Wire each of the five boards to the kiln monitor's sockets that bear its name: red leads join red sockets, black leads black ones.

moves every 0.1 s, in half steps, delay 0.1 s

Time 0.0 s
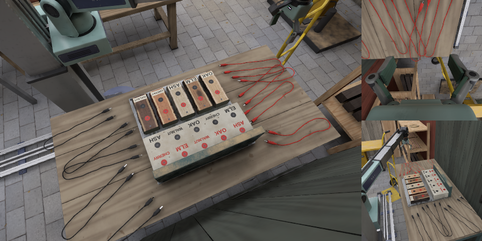C566 R593629398500600500461500592096e569577403

hold
R500494500
R500480500e500480500
R500462500e500462500
R500446500e500446500
R500442500e500442500
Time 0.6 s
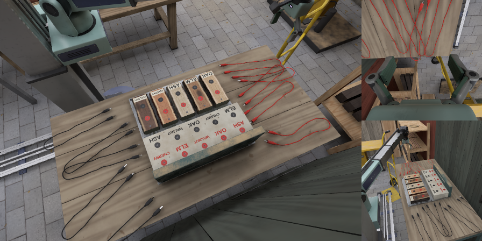C566 R593626398500600500461500592096e569574403

R500450500e500450500
R500468500
hold
hold
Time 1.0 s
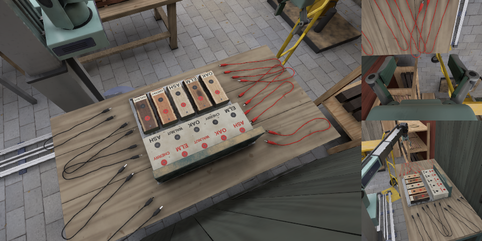C566 R593618398500600500461500592096e569566403

hold
R500498500499508502460
R499500502500518503460
R494502501499530504460
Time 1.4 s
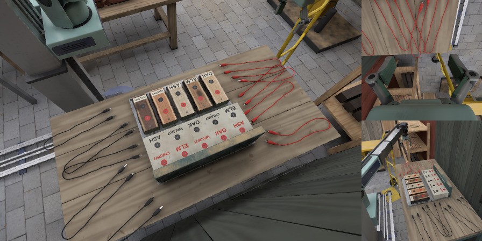C566 R593617398500600500463500593096e569565403

R489504501498540506460
R483506499498546509460
R477508500498550509477
R471510497500550510500
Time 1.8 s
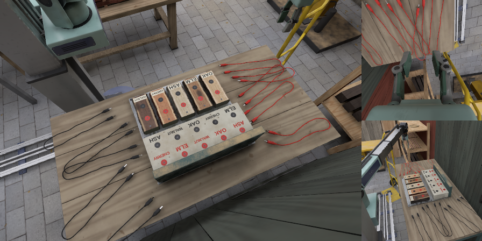C566 R591618399497600499480500598041e569566403

R464512497500550510500
R458512495501550508500
R452514492501550508500
R445516492501550508500
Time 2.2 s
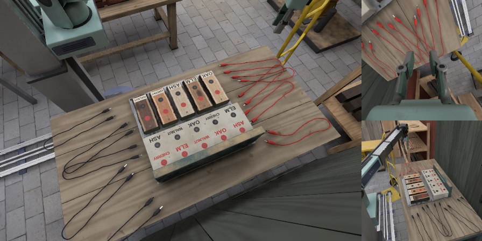C566 R586620398492600501508500600030e567568402

R442516489502550510500
R438516488504550508500
R434516486504550508500
R430516485504550508500
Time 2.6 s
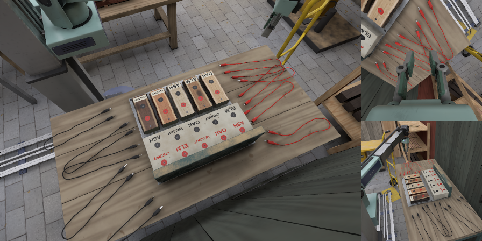C566 R576622396487599505539500592030e560570399

R427516482505550509500
R422516479507550508500
R418516478507550508500
R415514475507550508500
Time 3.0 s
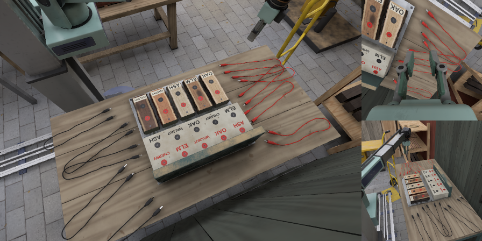C566 R564625393485598512563500578030e550573393

R412512473509548508500
R409510470509548508500
R407510469509548508500
R404508466511550506500
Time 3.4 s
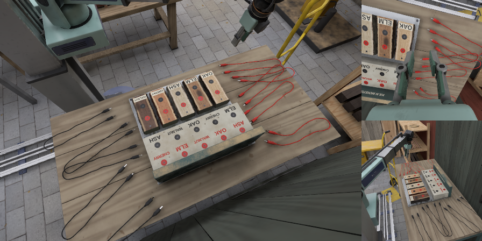C566 R550627388486597521582500558030e536576385

R404508464511550506500
R400504461512550504500
R400502461512548504500
R398500461512548504500
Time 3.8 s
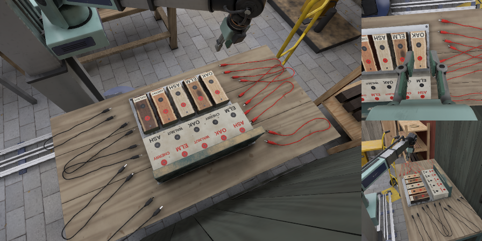C566 R534628382490595530594500533030e520578376

R396498460513548503500
R395496459514548501500
R396494457514548501500
R396490457516548500500
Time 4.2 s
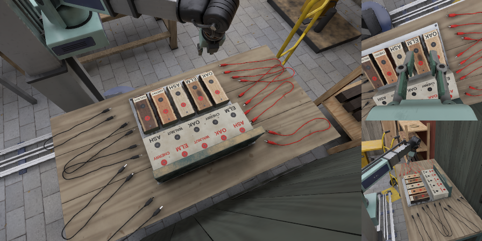C566 R518628375498592539600499506030e500580367

R396488457516548500500
R395486459517548498500
R396486460517548498500
R399484463517548495500
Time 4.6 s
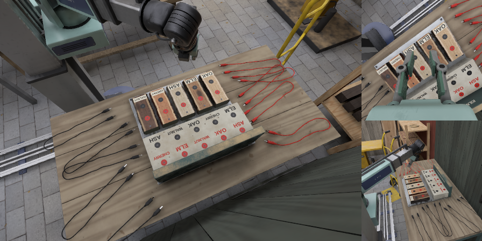C566 R503626369508589545598499483030e479580358

R402482465517546495500
R407480469515546494500
R410480471516546493500
R418482475516546490500
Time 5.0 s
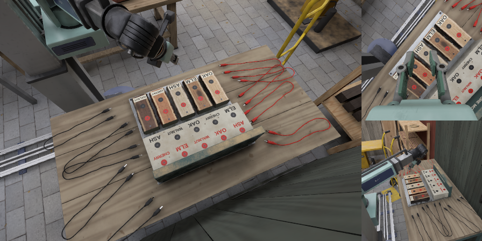C566 R487623363523584549590500457030e457581353

R425482478516546490500
R437484483514546488500
R449488487514546488500
R465492492512540489500
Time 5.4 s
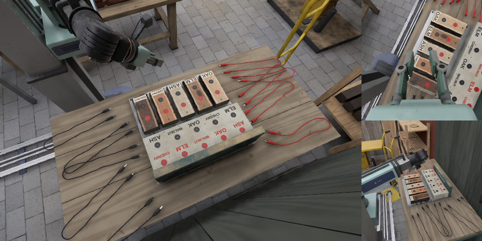C566 R474620359543577547574500433030e438581352

R480496497509532489500
R491498498
R496500499503510497500
hold
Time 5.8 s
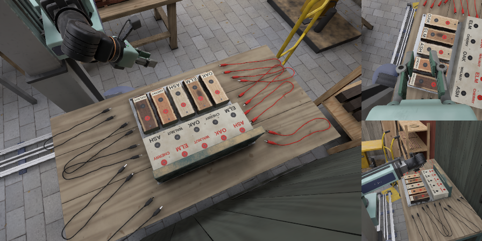C566 R470619358554572543563500422030e427583354

hold
hold
R489510481
R477520456
R461534425
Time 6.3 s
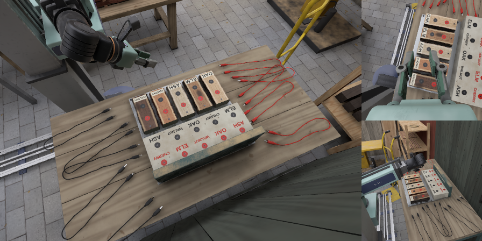C566 R470620357555572542561500421030e426584354

R448544402
R441552388
R437554380
R436556379
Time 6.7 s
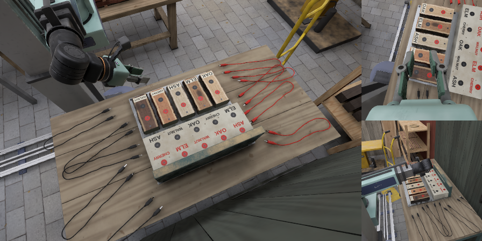C566 R463626343555572543561500421030e421589342

R436556379
R436558379
R436558379
R438556379
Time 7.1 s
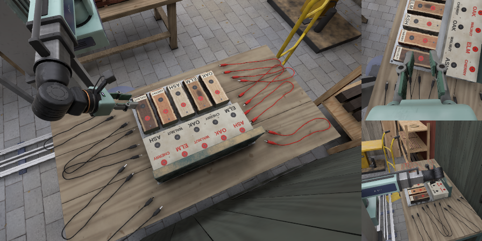C566 R453635324555572543561500421030e414596323

R439556381
R448548399
R459540421
R473524450
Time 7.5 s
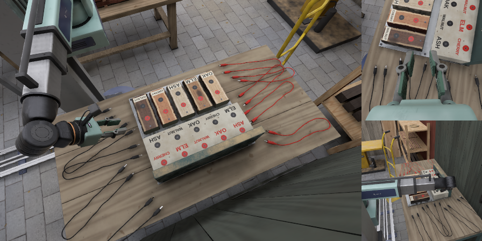C566 R443644305555572543561500421030e407603305

hold
hold
hold
R501500498500500500500
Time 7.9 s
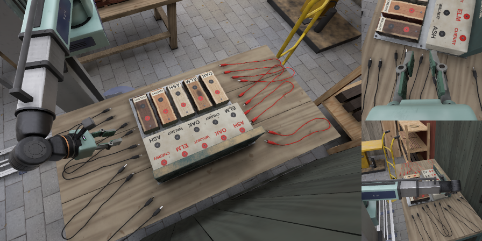C566 R440647299555572543561500421030e404606299

hold
B502500495
R500500500 B506500482
B512500464
B517500449
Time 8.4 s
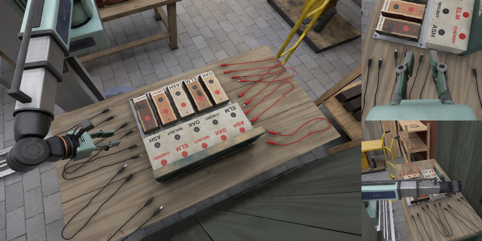C566 R438647297556572541560500420030e402606298

B519501441
B519502440
B517502447
B513503460
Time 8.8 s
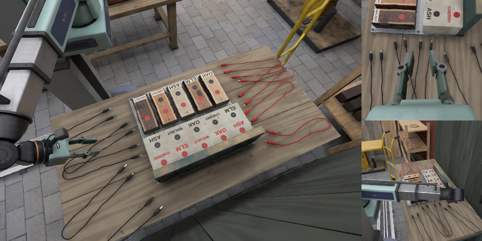C566 R422647290562572532546500411030e387606297

B507502479
hold
hold
hold
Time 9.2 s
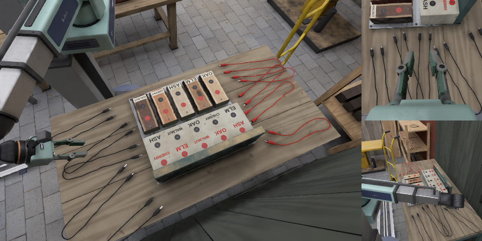C566 R415647289564572527538500408030e380606298

hold
hold
hold
R502504501
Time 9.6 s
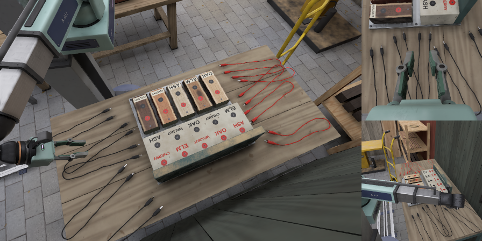C566 R415647289564572527539500408030e380606298

R508524506501502498500
R516550513501504496500
R525582523503504490500
R533610529506506487500
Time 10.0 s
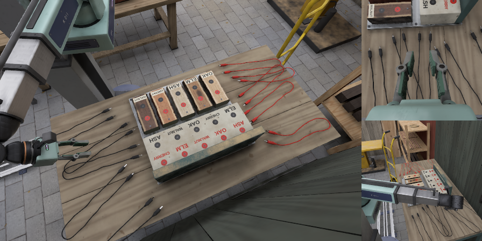C566 R416650289565571527538500408030e381609299

R539626534507506482500
R542630537506506479500
R537614530506504479500
R528590523507504482500
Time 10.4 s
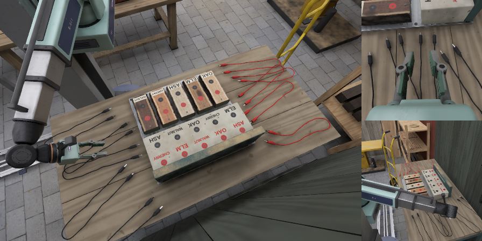C566 R421668294572564527535500406030e382628304

R516556513
hold
hold
hold
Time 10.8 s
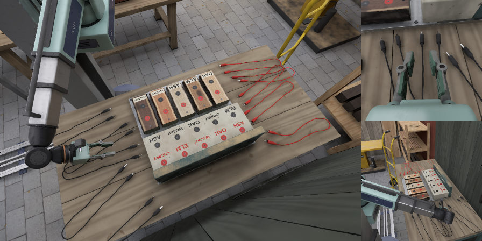C566 R425680298577557528534500406030e382641306

hold
R525506507
R547512515
R568522521500498500500
R571530524
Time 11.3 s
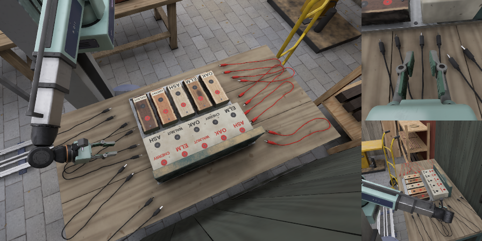C566 R428681298577558527534500406030e385641307

R566540523
R559548519
R541544513
R525536507
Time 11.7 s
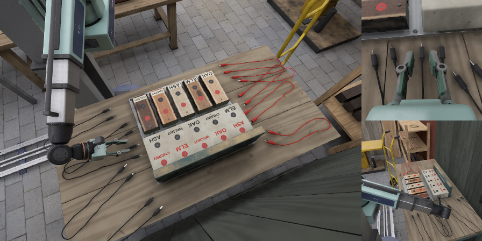C566 R439687302577557528534500406030e394646310

hold
R504510501
hold
hold
